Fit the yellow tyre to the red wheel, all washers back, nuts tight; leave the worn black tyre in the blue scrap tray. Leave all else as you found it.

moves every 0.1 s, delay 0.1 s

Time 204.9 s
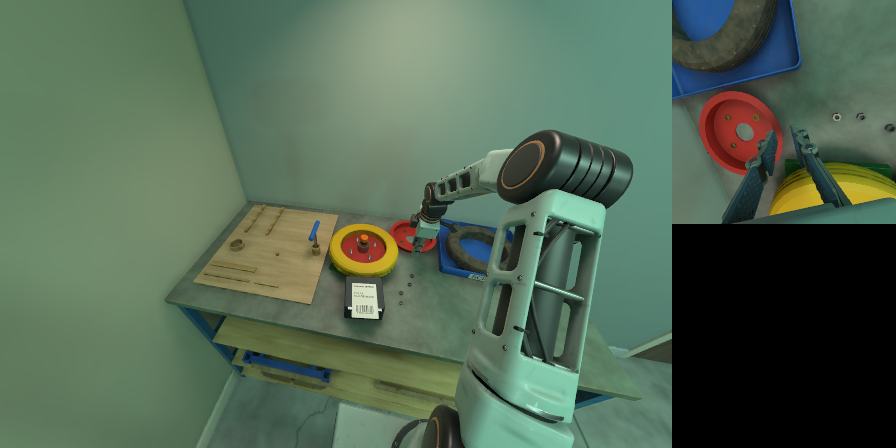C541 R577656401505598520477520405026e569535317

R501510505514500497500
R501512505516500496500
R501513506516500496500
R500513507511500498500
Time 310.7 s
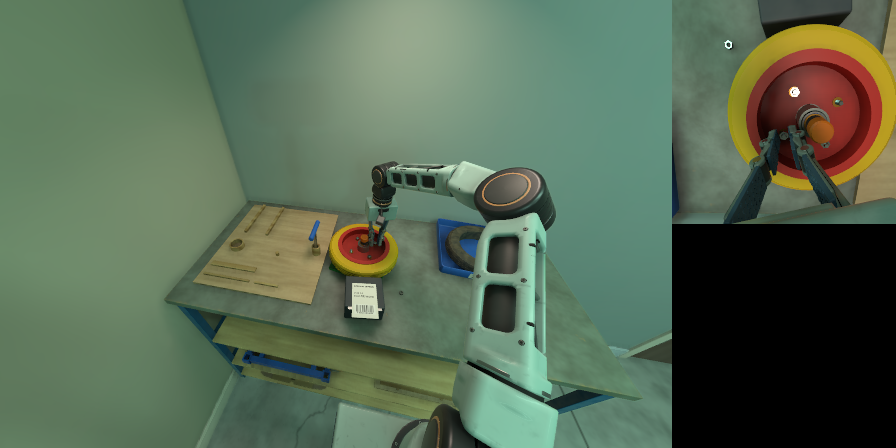C541 R539651405500600500400500493018e573554328

R500500500500506500482
R500500500500524500500
R500500500500544500500
R500500500500555500500
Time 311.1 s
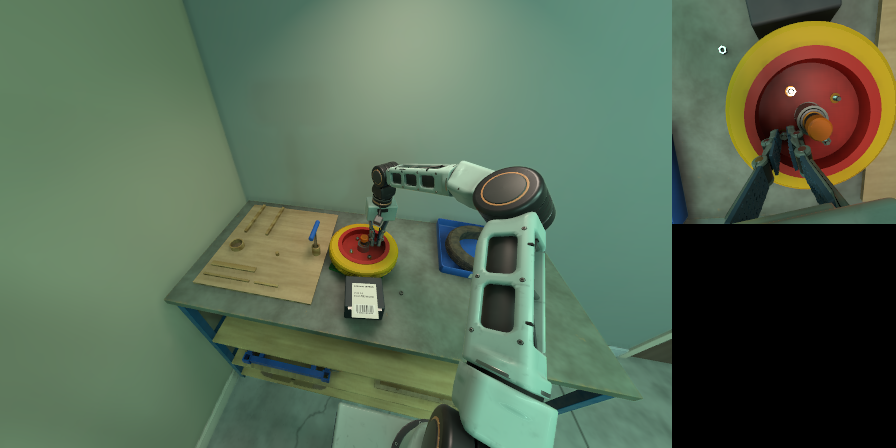C541 R539652405500600500400500509012e572553328

R500500500500557501500
R500500500500555501500e491491499
R500500500500556500500
R500500500500556500500
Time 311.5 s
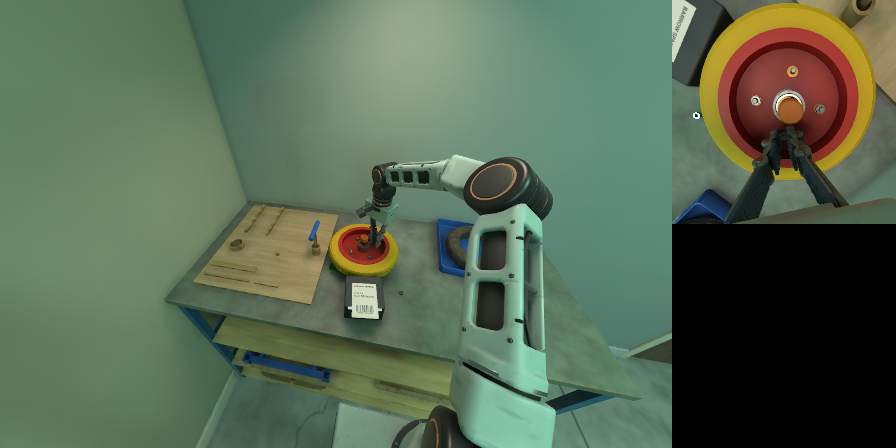C541 R539652405500600500439500579012e567549328

R500500500500556500500
R500500500500555500500
R500500500500556500500e489494499
R500500500500556500500
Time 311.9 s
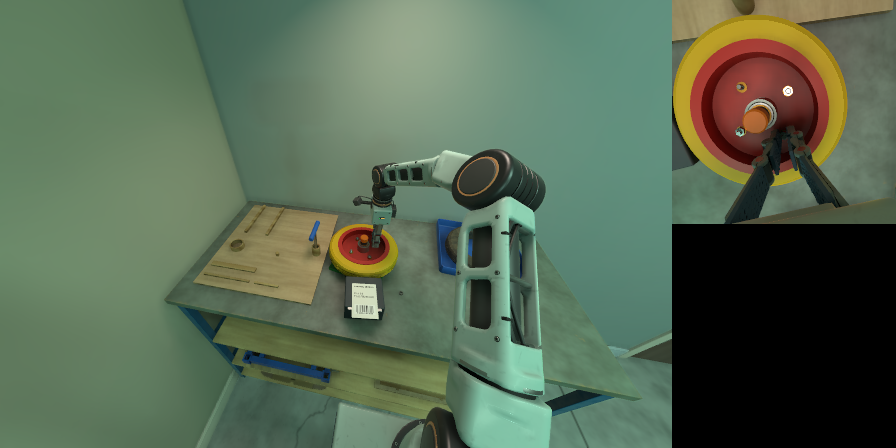C541 R539652405500600500518500598012e561546328

R500500500500555501500
R500500500501556501500
R500500500500555500500
R500500500500556500500
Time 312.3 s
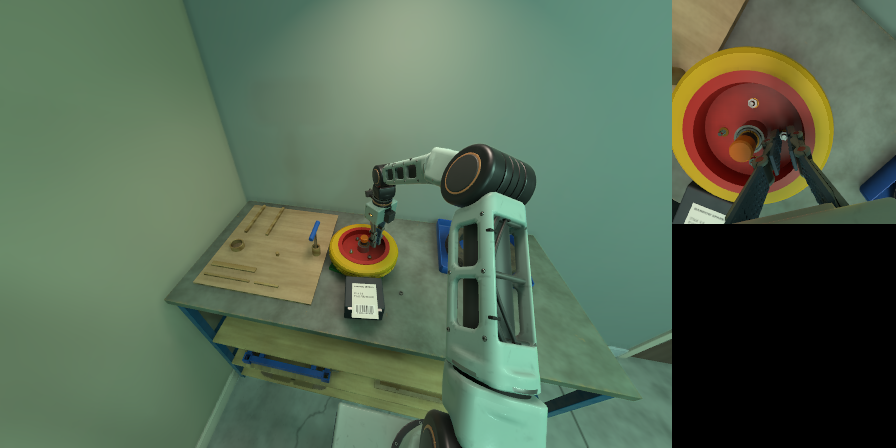C541 R539652405500600500585500553012e555543328

R500500500500556500500
R500500500500556500500
R500500500500555500500
R500500500501556501500
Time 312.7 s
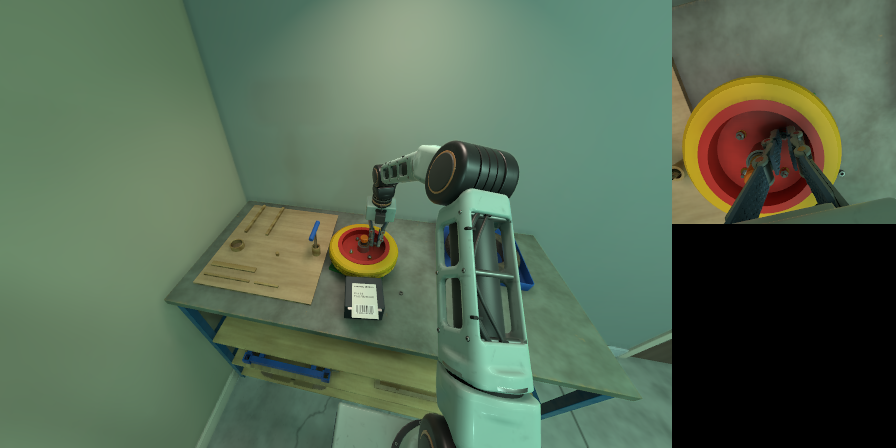C541 R539652405500600500596500473012e548541328

R500500500501556500500
R500500500500555500500e487499499
R500500500500555500500
R500500500500555500500
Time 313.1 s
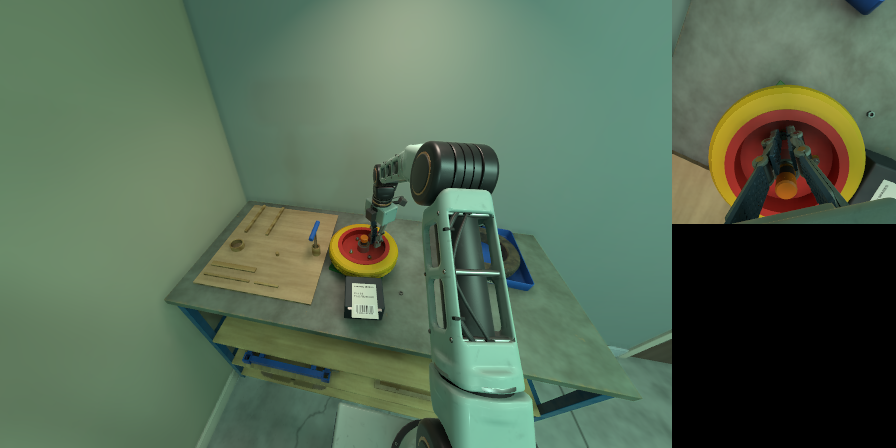C541 R539652405500600500544500410012e542540328

R500500500501556500500
R500500500501557500500
R500500500501556501500
R500500500501556501500
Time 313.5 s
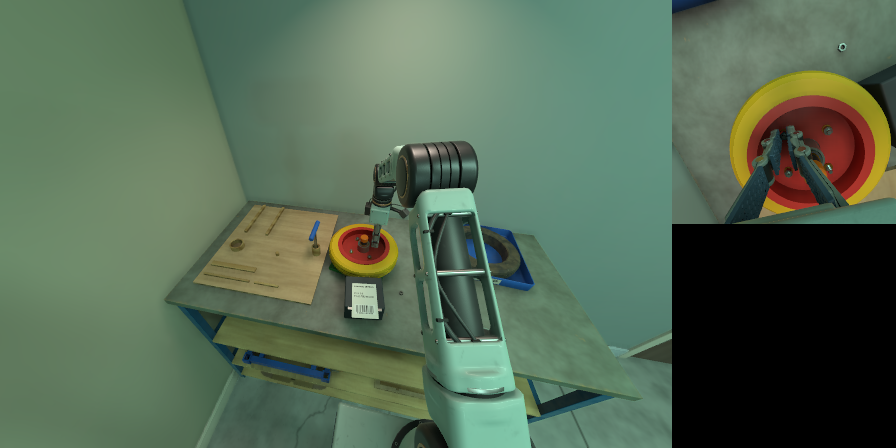C541 R539652405500600500463500407012e535540328

R500500500500556500500
R500500500500556500500
R500500500500552500500
R500500500500532500500
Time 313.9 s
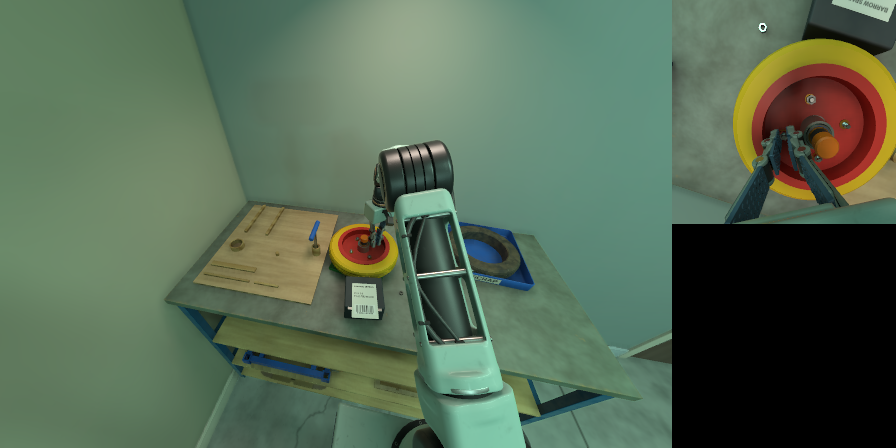C541 R539652405500600500406500466012e528541328

hold
hold
R500500500500500500500
hold
R500500500500500500510
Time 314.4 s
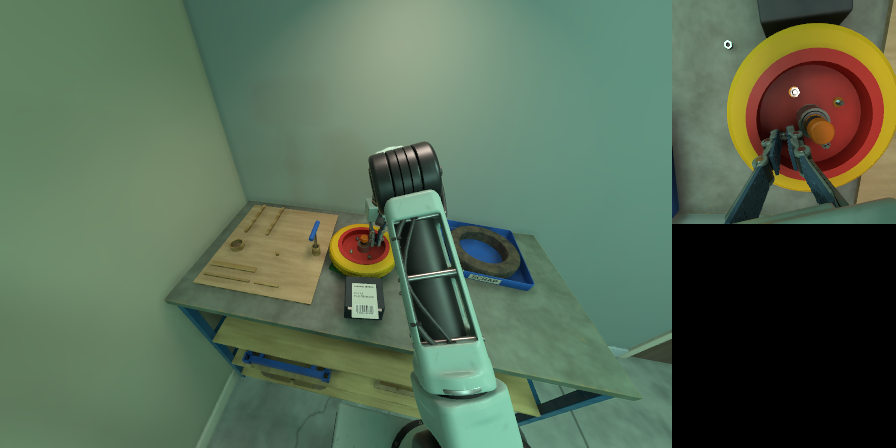C541 R539652405500600500400500494012e525542328

R500499500500499500506
R500499500500494500500
R500499500500475500500e511497499
R500500500500455500500
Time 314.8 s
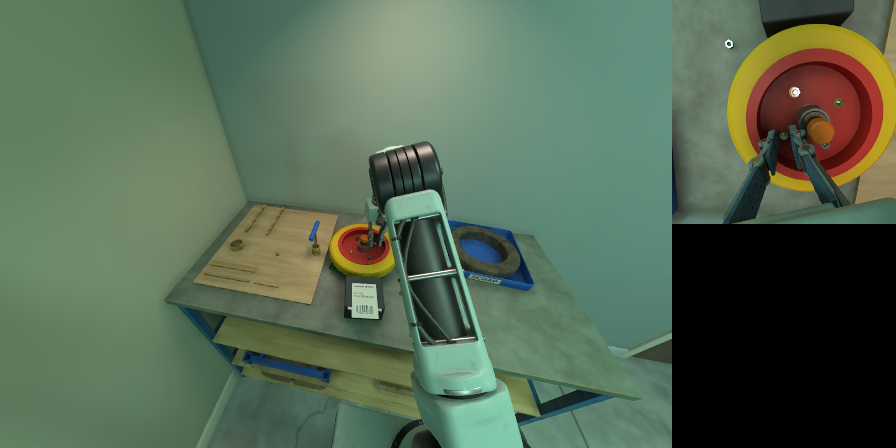C541 R538652405500600500400500490018e526542328

R501500500500446500500
R500500500500445500500
R499500500500445499500
R500500500500444499500
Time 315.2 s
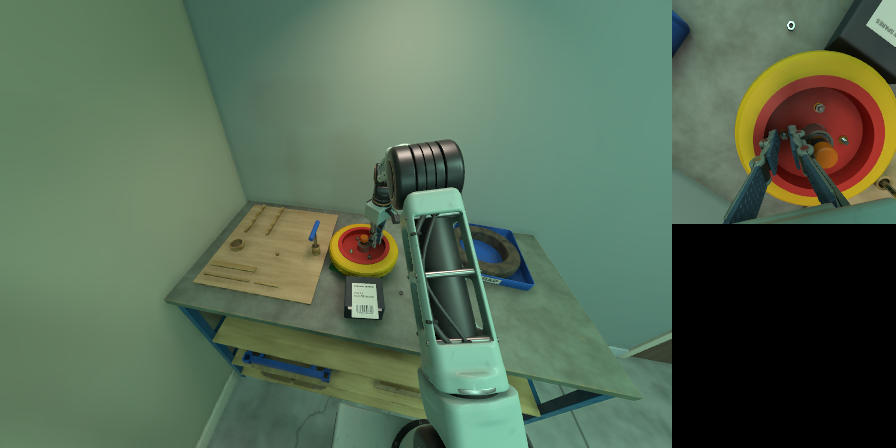C541 R539652405500600500433500426018e532540327

R500500500499445500500
R501500500499445500500
R500500500500444500500
R499500500500445500500
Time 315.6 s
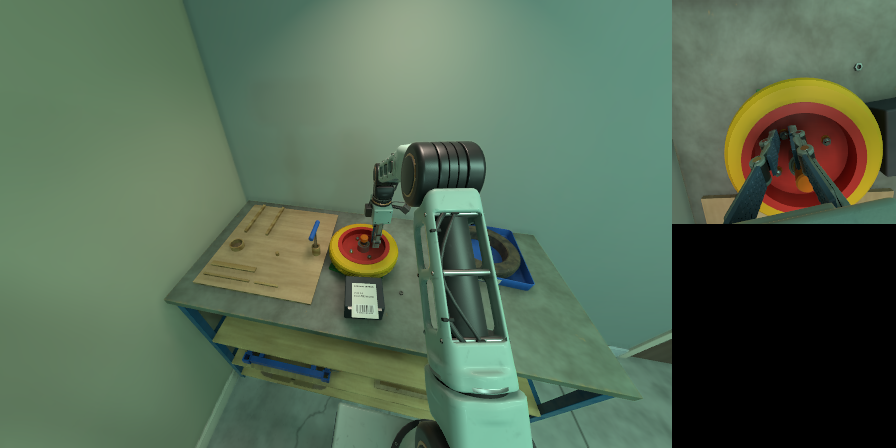C541 R539652405500600500510500401018e539540328

R500499500500444500500
R500500500500444500500e519501500
R501500500500444499500
R500500500500444499500
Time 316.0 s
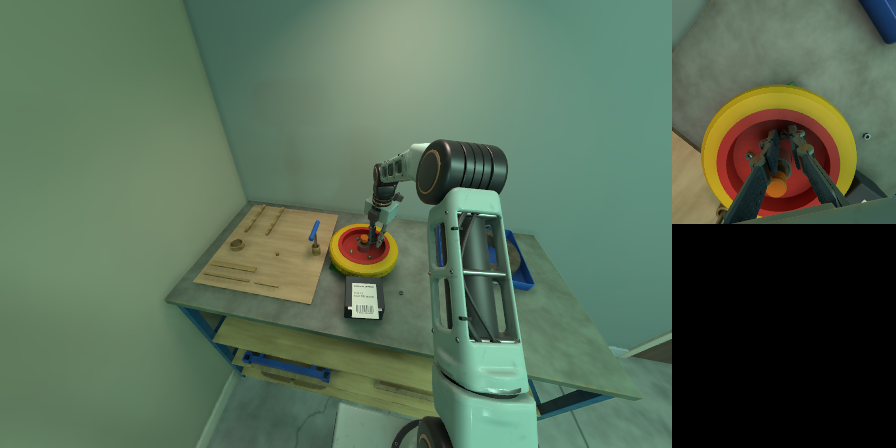C541 R538652405500600501580500441018e546540327

R499501499499445500500
R500501499499444500500
R501500500500444500500
R500499500500445500500
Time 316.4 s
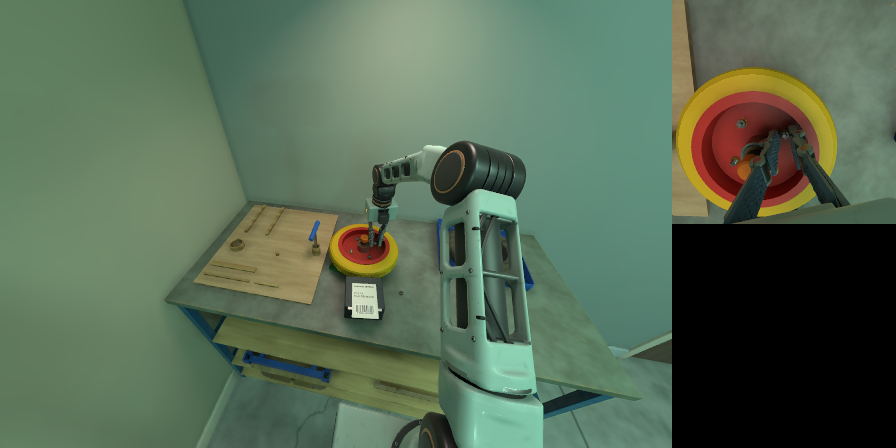C541 R539652405500600500598500520018e552542328

R500500500500445499500
R500501501500445499500e517508501
R500500500500444500500
R500500500500445500500
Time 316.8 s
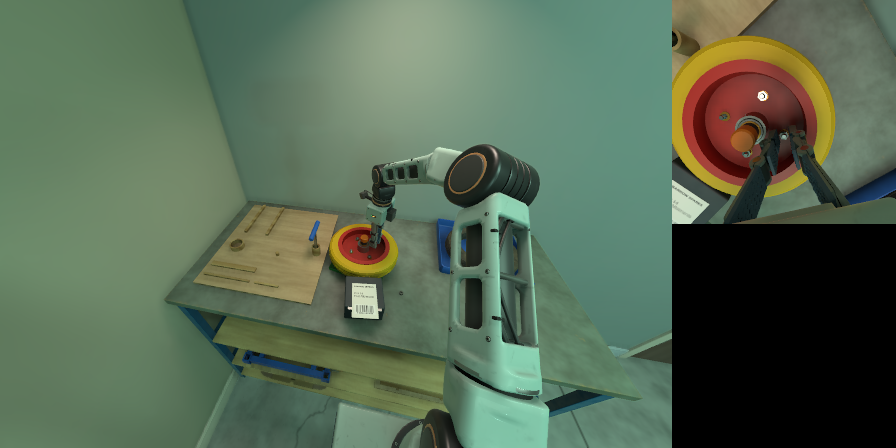C541 R539652405501600500551499586018e559544328

R500500500500444500500
R499500500500445499500
R500500500500445499500
R500500500500445500500
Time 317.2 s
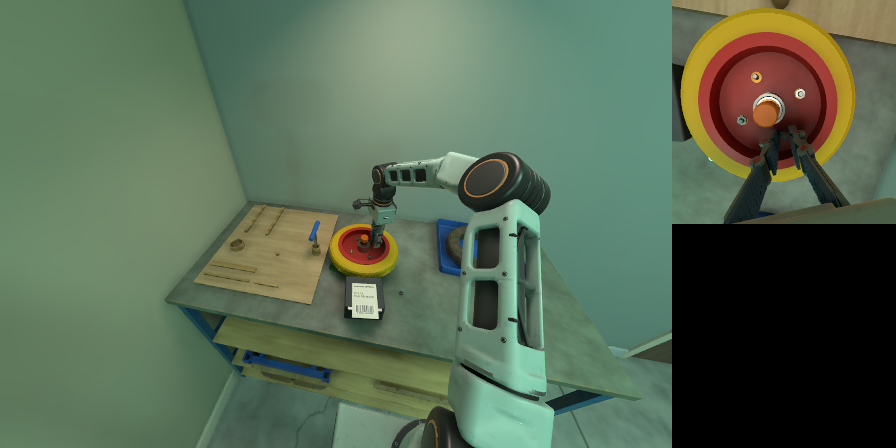C541 R539652405500600501470499595018e565548328

R500500500499444500500
R501501500500444499500
R500500500500444500500e513511501
R500500499500449500500
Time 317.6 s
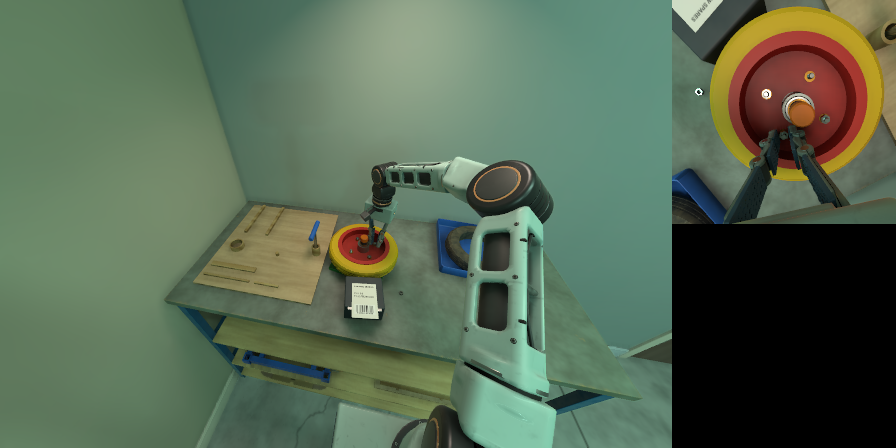C541 R539652405500600500409500542018e570551328

R500500500500467500500
hold
hold
hold
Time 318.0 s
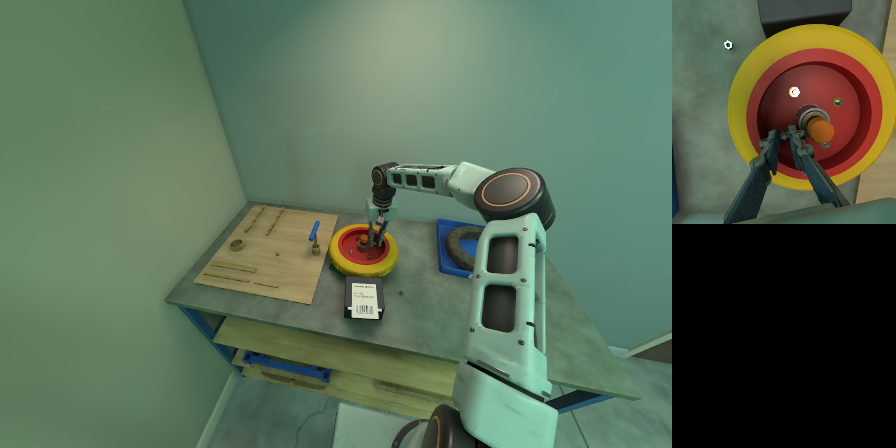C541 R539652405500600500400500493018e573554328

R500500500500501500496
R500500500500506500482
R500500500500525500500
R500500500500544500500
R500500500500553500500e491492499
